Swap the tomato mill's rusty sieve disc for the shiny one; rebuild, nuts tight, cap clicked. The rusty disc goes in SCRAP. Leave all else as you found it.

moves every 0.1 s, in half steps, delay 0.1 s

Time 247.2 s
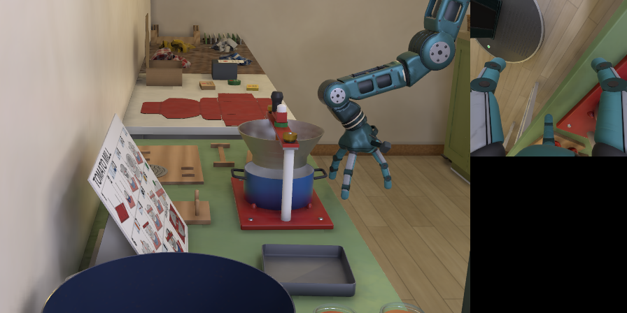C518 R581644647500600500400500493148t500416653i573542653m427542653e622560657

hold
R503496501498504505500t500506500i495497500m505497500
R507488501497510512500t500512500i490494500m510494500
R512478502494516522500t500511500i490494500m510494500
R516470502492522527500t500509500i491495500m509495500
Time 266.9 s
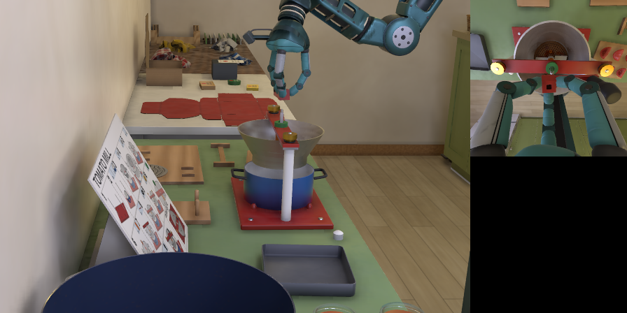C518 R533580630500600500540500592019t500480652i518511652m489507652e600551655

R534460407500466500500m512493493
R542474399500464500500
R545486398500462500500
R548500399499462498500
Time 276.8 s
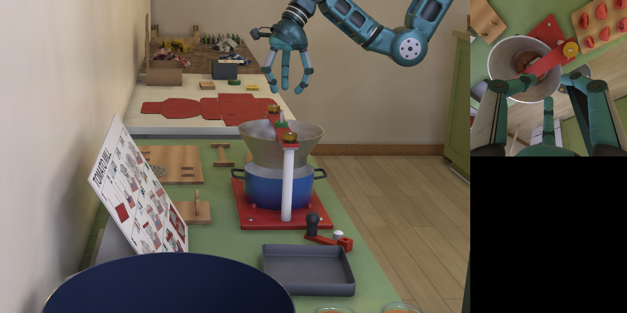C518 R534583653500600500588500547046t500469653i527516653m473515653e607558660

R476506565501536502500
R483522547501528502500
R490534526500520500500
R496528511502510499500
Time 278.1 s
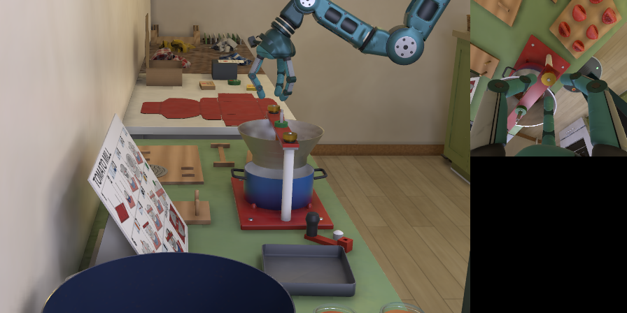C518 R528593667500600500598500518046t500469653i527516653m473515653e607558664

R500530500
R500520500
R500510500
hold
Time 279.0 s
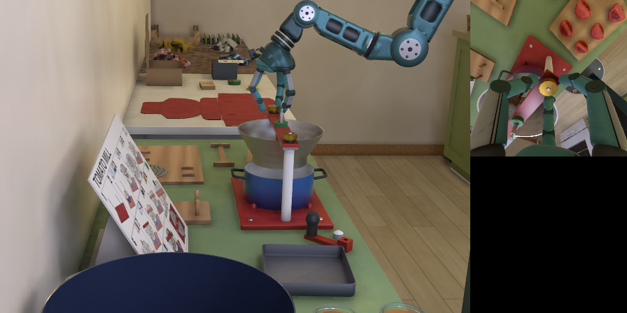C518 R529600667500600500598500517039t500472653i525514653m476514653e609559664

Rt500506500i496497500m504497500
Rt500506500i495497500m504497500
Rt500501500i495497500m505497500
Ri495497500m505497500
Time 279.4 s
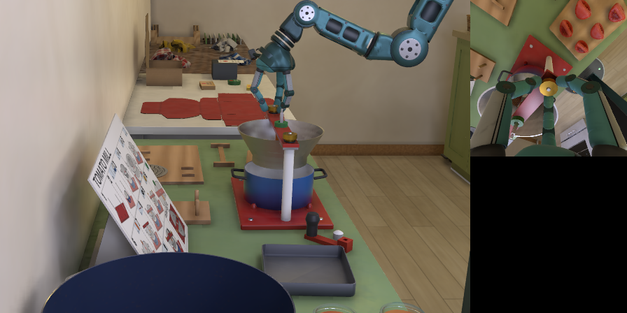C518 R529599667500600500598500517029t500478653i520511653m480512653e609559664

Rt500510496i491495495m510494495
Rt500527486i472484480m528484480
R500502500t500539474i458476461m542476461
Rt500541469i455474454m544474454
R501498502500498500500t500540471m543475456
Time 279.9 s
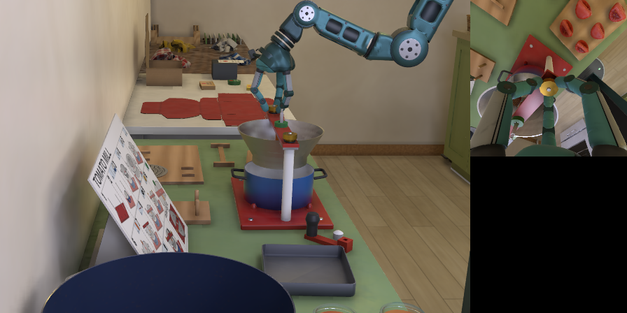C518 R528600667500600500598500517023t500480652i518510652m483510652e610559663

R501498502500484500500m543475457
R502498504500468500500
R502498504500444500500t500538472
R502498504500424500500
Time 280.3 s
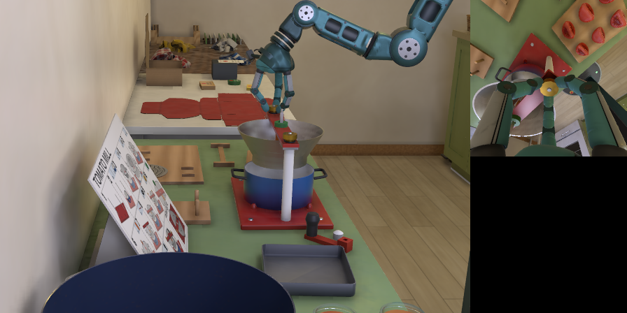C518 R528600667500600500596500528023t500481651i518510652m483510651e609559664

R502498504500414500500
R502498504500410500500
R502498504500410500500
R500498504499410498500
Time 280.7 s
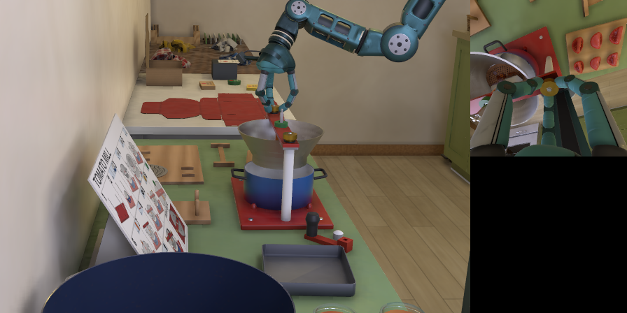C518 R529600667500600500566500575023t500481651i518510652m483510651e604556668

R500498504499410498500
R499498503498416501500
R499498503498444501500
hold
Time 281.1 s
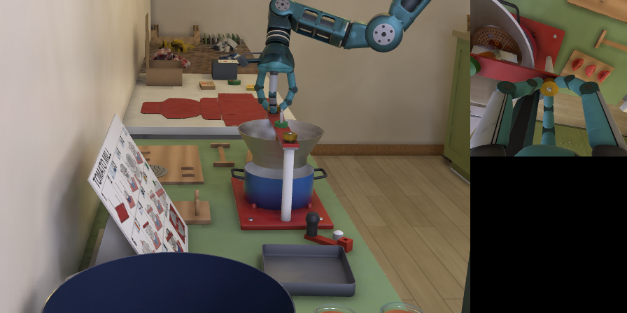C518 R529600667500600500510500599023t500481651i518510652m483510651e595551670

hold
hold
Rt500521489i472484482m526485483
Rt500499500i499500500m501500500
R499498503500502500500i501500500m499500500
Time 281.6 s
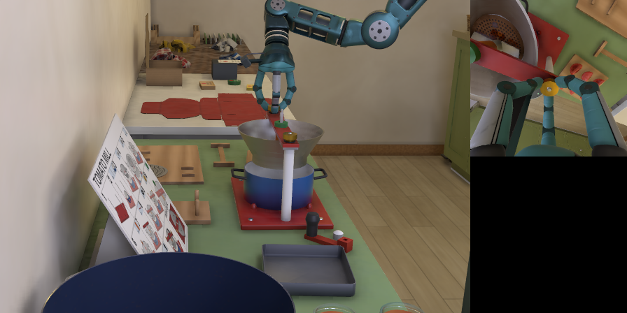C518 R529600667500600500500500600023t500481651i518510652m483510651e593550671

R498500501500504500500t500499500i501501500
R498500501500516500500t500500499i501501499m499500499
R498500501500534500500t500499499i502501499m499501499
R501500502500568500500t500495500i505503500m496503500
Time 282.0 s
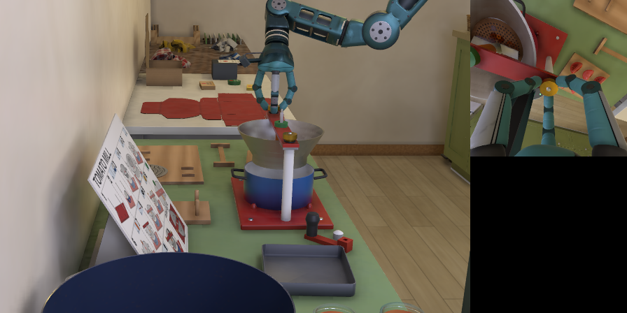C518 R529600667500600500508500600029t500477652i520512652m480511652e594550671

R503500501499598498500t500494500m495503500
R502500499500614500500i503502501m496502501
R501500497500616500500t500498501
R501500497500616500500
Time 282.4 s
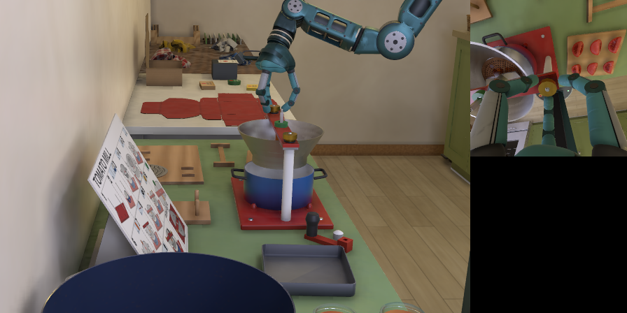C518 R529600668500600500570500571040t500471652i524514652m476514652e603556668

R501500497500608500500
R499500498501570502500
hold
hold
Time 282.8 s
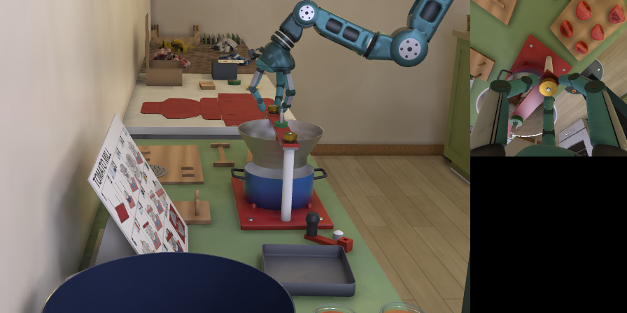C518 R529599667499600500599501517040t500471653i525514653m476514652e610559664

hold
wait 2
R502500499
hold
hold
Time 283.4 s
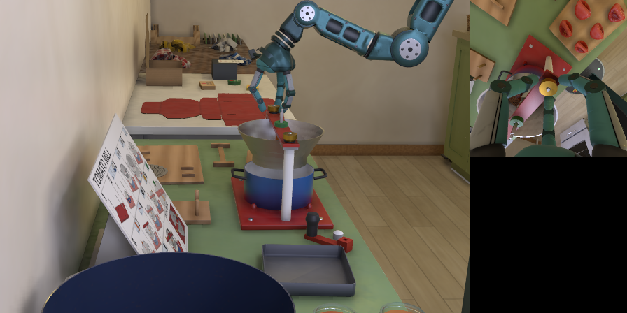C518 R529600667500600500598500517040t500471653i525514653m476514652e610559664

hold
Rt500506500i496497500m504498500
hold
Rt500506500i495497500m504498500
Rt500506500i495497500m504498500
Rt500501499i495497500m504498500
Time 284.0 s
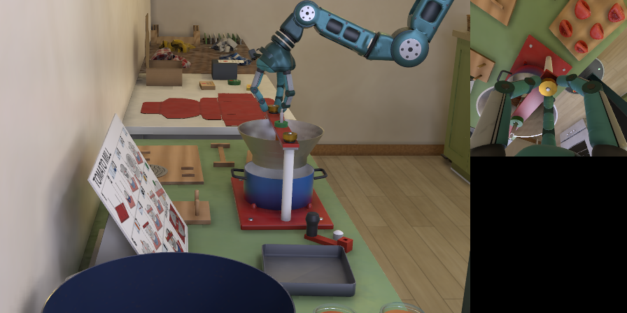C518 R529600667500600500598500518031t500477653i521512653m479512652e610559664

Ri495497500m504498500
Rt500510496i490494495m510494495
Rt500527486i471483479m529483480
Rt500540474i458476460m542476461
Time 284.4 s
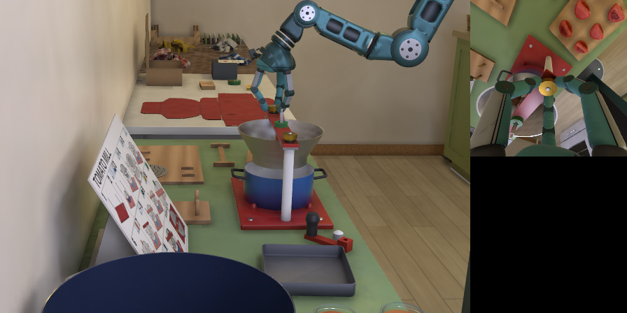C518 R529600667500600500598500518026t500478653i517510653m481511652e610559664

Rt500542470i456474454m544474456
R499498498500492500500i457475455
R499498498500478500500i457475456m543475458
R500498500500456500500
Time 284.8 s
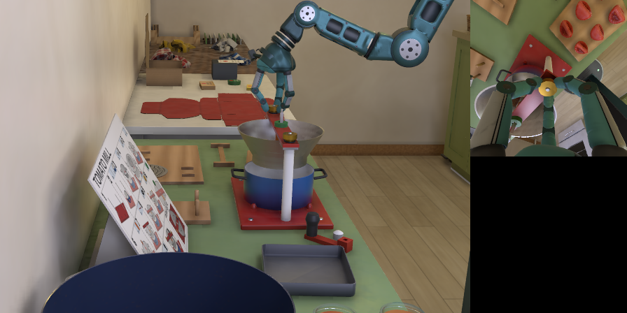C518 R529600667500600500597500524023t500479652i516509651m483510651e610559664

R500498500500432500500m542475458
R500498500499418498500
R499498498499412498500
R499498498500412500500
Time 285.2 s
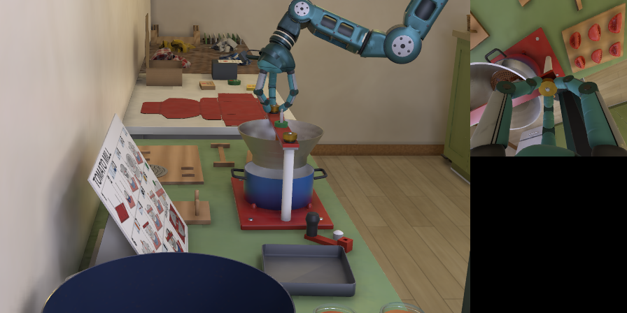C518 R529600667500600500577500564023t500479652i516509651m483510651e607558666

R501498497500412500500
R501498497500412500500
R501500497499412498500
R501498497499432498500
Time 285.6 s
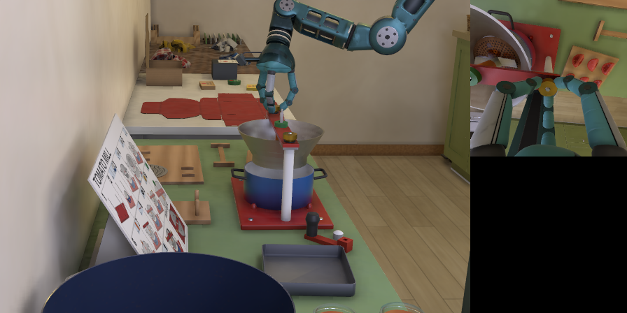C518 R529600667499600500524501597023t500479652i516509651m483510651e598553670

R501498497500464500500
hold
hold
Rt500533480i465478470m535479472
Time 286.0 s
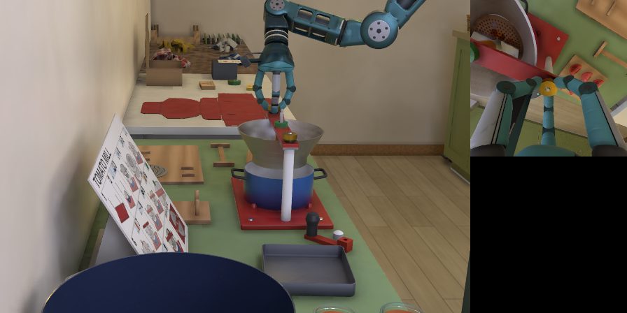C518 R529600667500600499500501600023t500479652i516509651m483510651e593550671

R503498497502502499500t500512495i486491493m514492493
R503496497t500499500i500500501m500500501
R503494497502506499500t500499500i501500500m499500500
R501496497502518499500t500498499i501500499m499501499
R501498497502534499500t500498500i500500499m499501499
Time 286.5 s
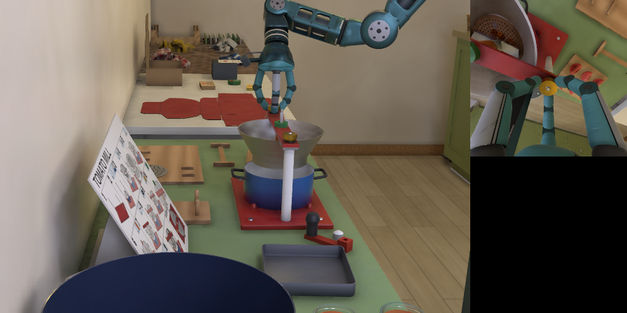C518 R529599667500600499501501600028t500477653i519511653m481511653e593550671

R500500500500554500500t500495500i504502499m496502499
R502500499500570500500t500492500i509505499m491505500
R501500502500578500500t500493500i510506499m492504500
R501500502500574500500t500495500i506503500m495503501
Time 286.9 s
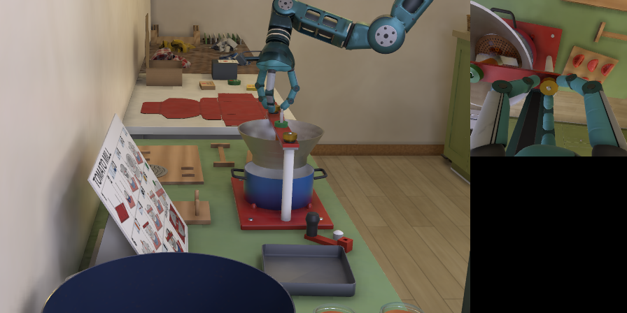C518 R529599667500600499535500594037t500473652i522513652m477513651e598553670

R508500508501548502500
R514498513
R524500511
R531500502
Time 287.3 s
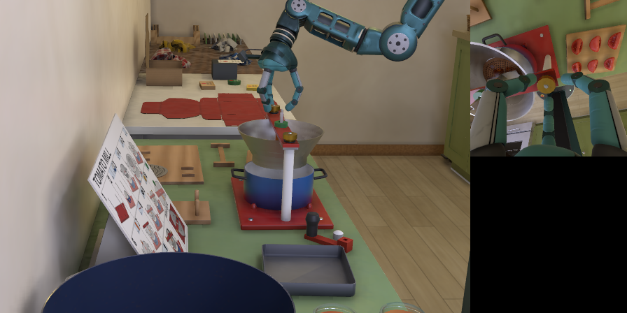C518 R530599668500600500566500575048t500468652i528516652m472516652e605557668

R538500503
R538500512t500504499
R530500524t500505499
R520500535t500506499
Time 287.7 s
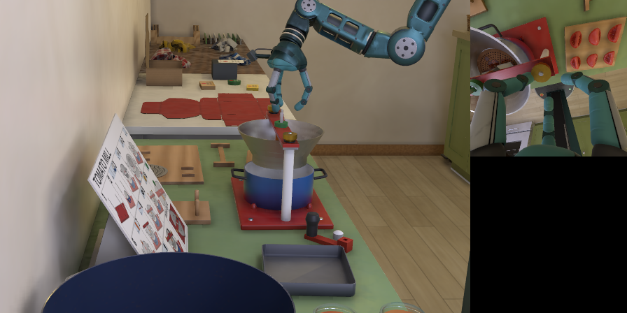C518 R537599669499600500565501576051t500464653i528516652m472516652e610559668

R502500540t500506499
R485500541t500505499
R468500531
R461500517
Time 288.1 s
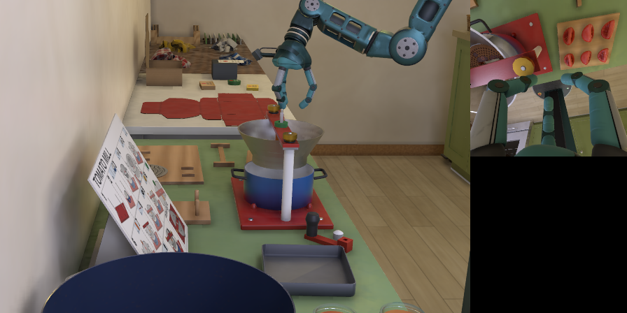C518 R539599676500600499565501576046t500471652i528516652m472516652e611559670

R461500500t500498500
R465500485t500495501
R477500473
R489500464500500500500t500492502
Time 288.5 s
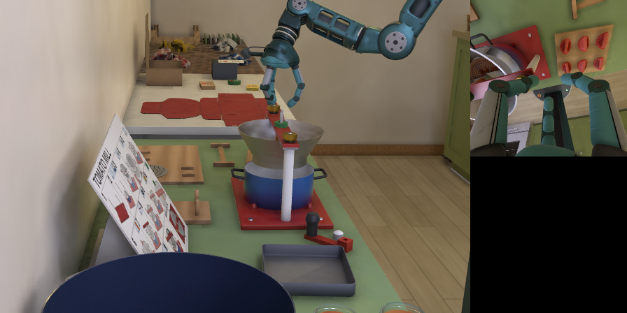C518 R531599678500600500566500575044t500474651i528516652m472516652e604556672

R504500459
R518500460t500492502
R532502469t500496501
R538500482t500500501
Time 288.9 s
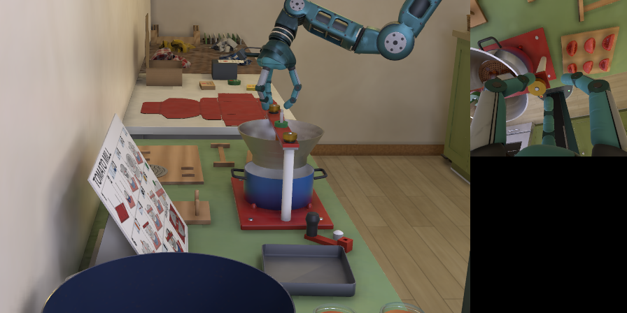C518 R530599671500600500566500575051t500464653i528516652m472516652e604557669

R536500498
R532500513t500503500
R524500525t500504499
R516500532
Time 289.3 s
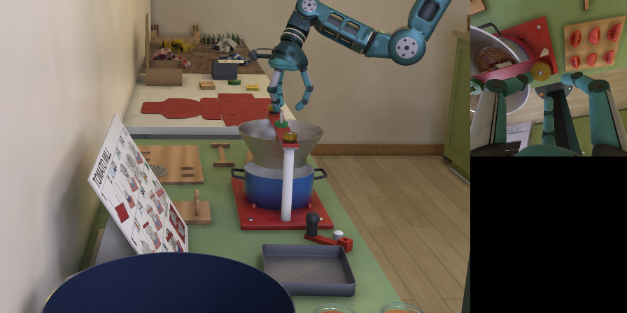C518 R537598669500600500565500576051t500463654i528516652m472516652e610559668

R501500539t500506498
R485498541t500506498
R468498536
R459500520
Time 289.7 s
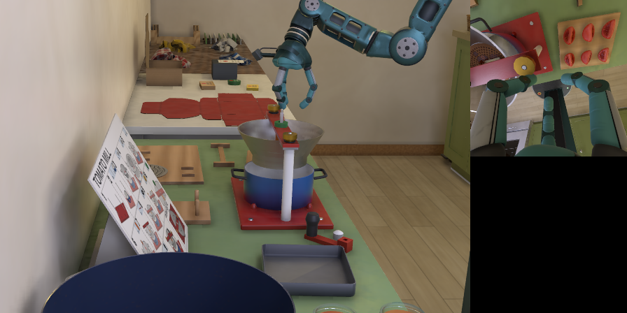C518 R538598677500600500565500576046t500470651i528516652m472516652e609558671

R459502500t500499501
R464500483t500497501
R478500470
R490498463t500494502
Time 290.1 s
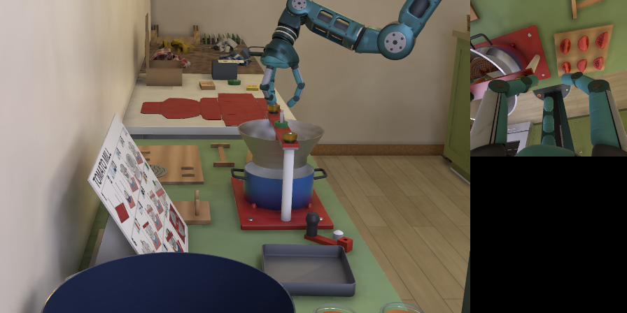C518 R531599678500600500566500575045t500473651i528516652m472516652e604556672

R505500461t500493502
R518502460t500493502
R530502469
R538500482t500501500
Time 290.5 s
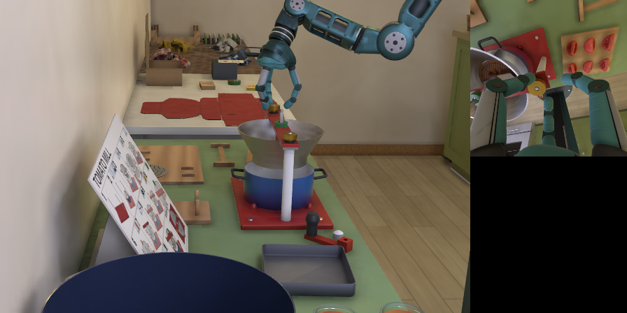C518 R530598671500600500566500575050t500464653i528516652m472516652e604557669

R539498499
R533500512t500503499
R524500525t500504499
R514500533
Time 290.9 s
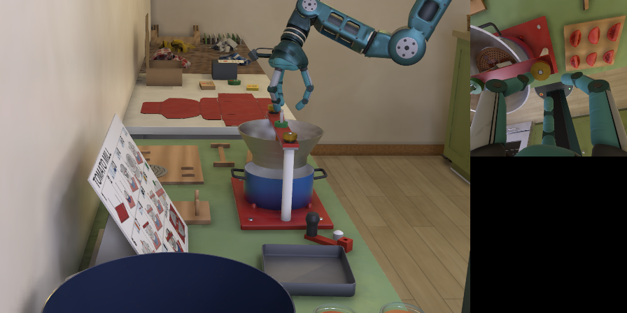C518 R537598669500600500565500576051t500464654i528516652m472516652e610559668

R501500539t500506498
R485500541
R469498533t500503499
R459500520
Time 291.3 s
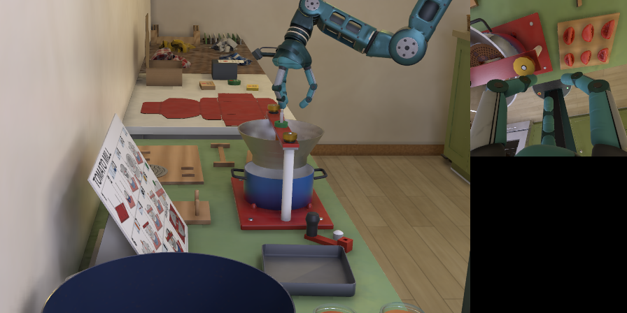C518 R539598676500600500565500576047t500470651i528516652m472516652e610559670

R459500500t500499501
R464500483t500497501
R478500470t500497501
R490498463t500494502
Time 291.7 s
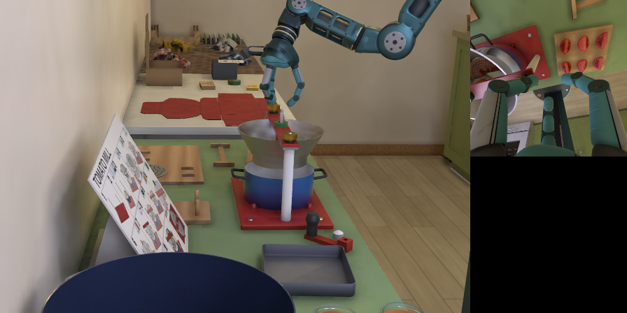C518 R531598678500600500566500575045t500473651i528516652m472516652e604556672

R505500461t500493502
R516502462
R518502475t500498500
R512500488
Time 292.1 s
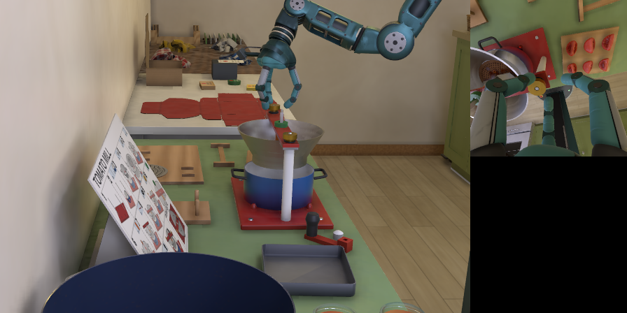C518 R530598671500600500566500575050t500465653i528516652m472516652e604557669

Rt500502499
Rt500503499
hold
Rt500504499
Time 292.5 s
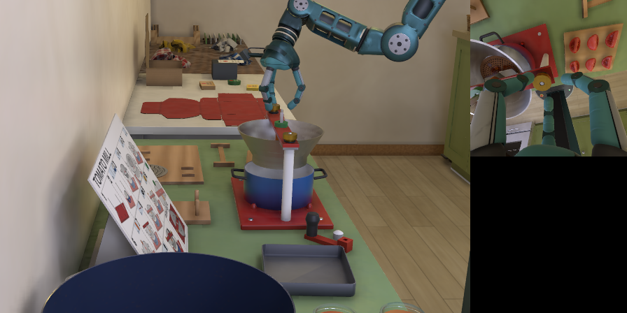C518 R531598670500600500566500576051t500464653i528516652m472516652e605557669

R508500499t500505499
R520498496
R532500497t500505499
R535500505t500506499
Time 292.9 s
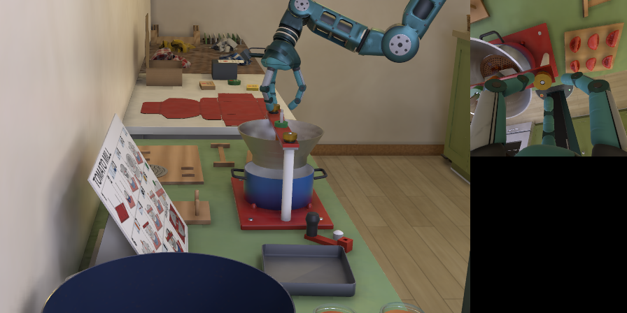C518 R532598669500600500565500576050t500465653i528516652m472516652e606558668

R534500518t500507499
R526500530t500507499
R512500538t500507499
R494500542t500505499
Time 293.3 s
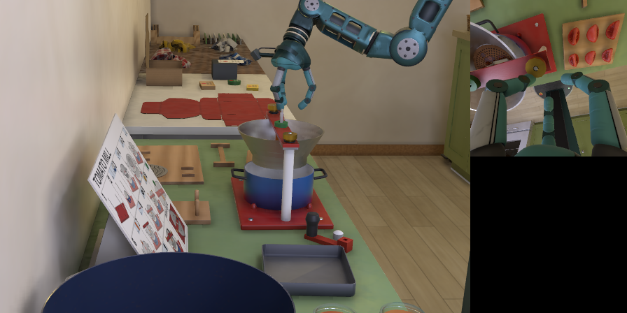C518 R539598671500600500565500576048t500468653i528516652m472516652e611560668

R477500534t500500499
R467500521t500497500
R463498505t500496501
R466498491t500495501
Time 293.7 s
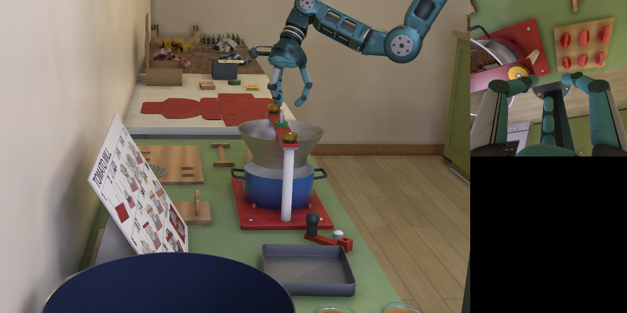C518 R535598678500600500566500576045t500472651i528516652m472516652e606557672

R473500477
R481500467t500493502
R493502459
R508502457t500491502
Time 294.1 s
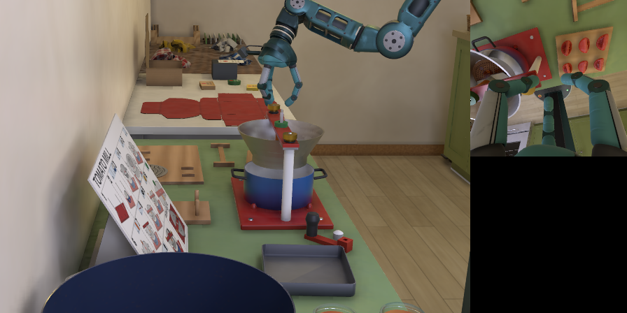C518 R529598675499600500566500575046t500471651i528516652m472516652e603556670

R525502463t500494501
R535500474
R537498490t500501500
R535500505t500504499
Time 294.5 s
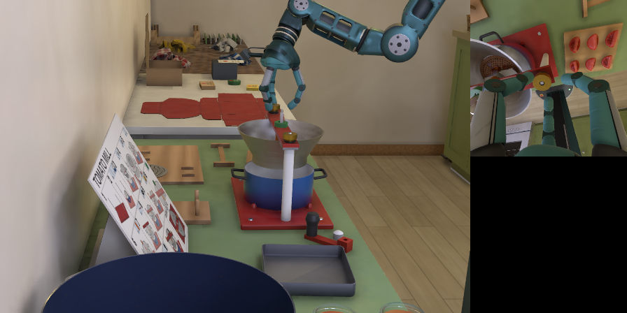C518 R532598669500600500566500575051t500463653i528516652m472516652e606558668

R528500519
R521502528t500505499
R510500537t500506499
R494500542t500507499
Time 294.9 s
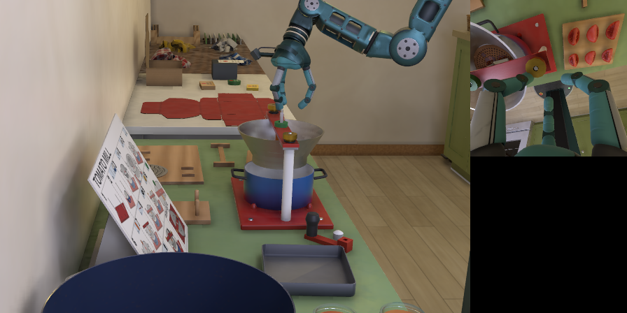C518 R539598671500600500565500576051t500463653i528516652m472516652e611560668

R477498538
R463500529
R458500509
R461500491t500498500
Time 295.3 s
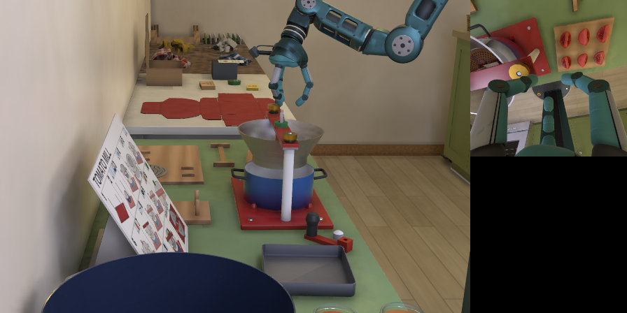C518 R536598678500600500565501576046t500471652i528516652m472516652e608558671

R472500475t500496501
R483498466t500495501
R499500461t500493502
R511500460t500493502
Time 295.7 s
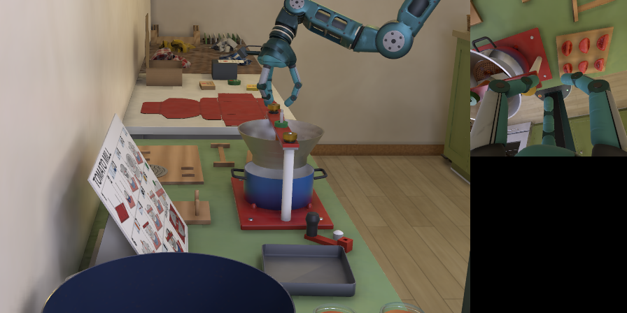C518 R529598676500600500566500575045t500472651i528516652m472516652e603556671

R526502465t500496501
R535500474
R538500488t500502499
R537500504t500503499
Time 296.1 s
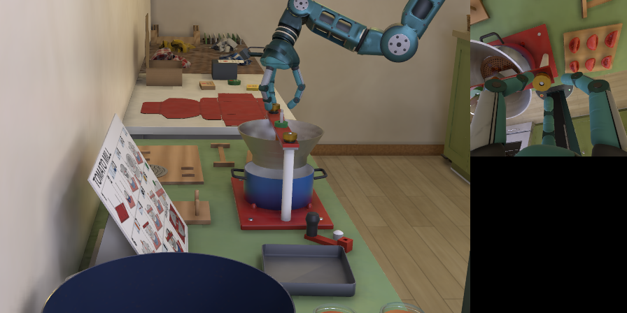C518 R532598669500600500566500575051t500463654i528516652m472516652e606558668

R530500520t500504499
R520500531
R509500535t500505499
R493500540t500505499
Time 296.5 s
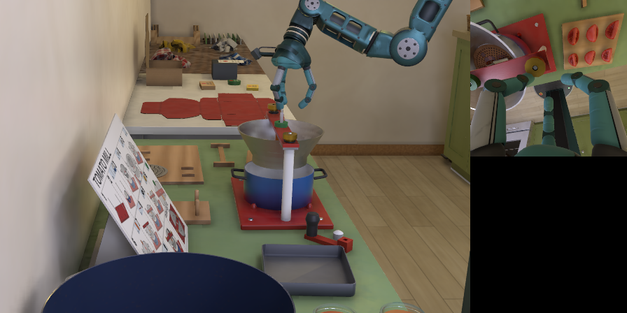C518 R539598671500600500565500576051t500464653i528516652m472516652e611560668

R477498538t500504499
R462500527
R458500509
R461500491t500498501
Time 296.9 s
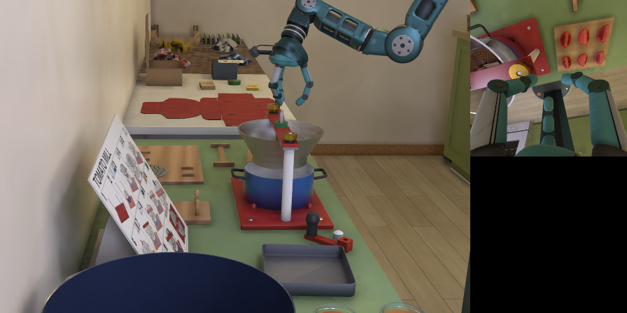C518 R536597678500600500565500576046t500471652i528516652m472516652e608558671

R472500475t500496501
R483498466t500495501
R497500462t500493502
R511500460t500493502
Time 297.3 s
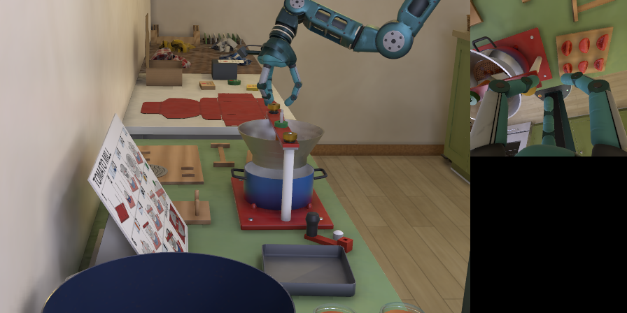C518 R529597676500600500566500575045t500472651i528516652m472516652e603556671

R514504461t500495501
R503506466t500499500
R492504477500520500500t500501500
R492502491500556500500t500503499
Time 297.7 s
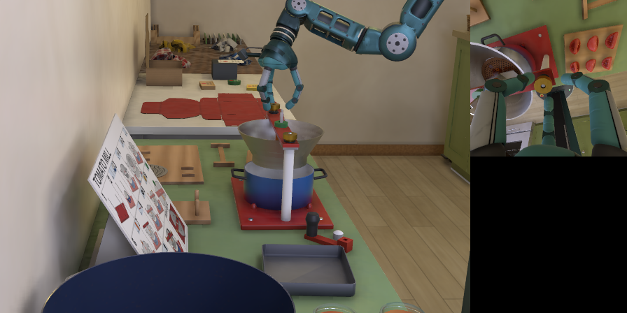C518 R530598668500600500566500575051t500464653i528516652m472516652e604557668

R496502500500584500500
R500502500498594501500
R501498497499576503500t500501500
R501498497501540502500
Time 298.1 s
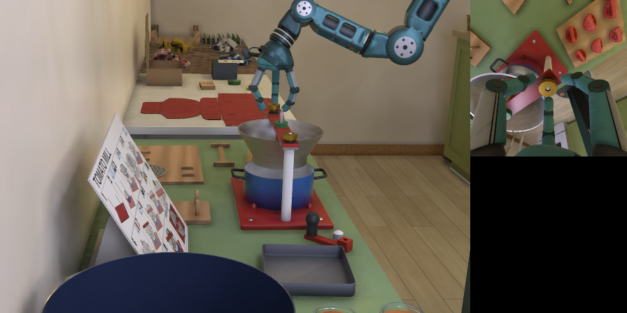C518 R529599668500600500594500534049t500467652i528516652m472516652e608559665

hold
hold
hold
hold
